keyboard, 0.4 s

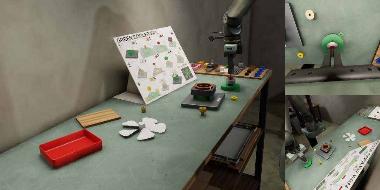R 368 322 1187, 0 100 0, 43 0 90, 7. Base. Camera 404, -2 33 95, 100 7 0

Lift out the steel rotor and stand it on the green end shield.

> r1 z46
